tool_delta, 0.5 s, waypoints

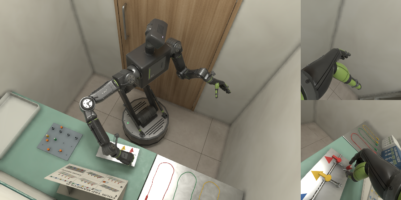R -100 1483 402, 0 100 0, 98 0 -21, 14, tips 15 27 124, 15 67 125, 6 43 74, -10 40 66, -22 39 59. L 577 1359 851, 34 49 -80, -90 -9 -43, 96, tips 15 12 123, 21 -106 124, 4 -106 125, -13 -107 122, -28 -104 102. Base. Camera 1542, 3 86 50, 100 -3 0

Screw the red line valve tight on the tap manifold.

R500500500500500462501t500500500i499500499m500500500r500500500l501500500 L500500500500500500500
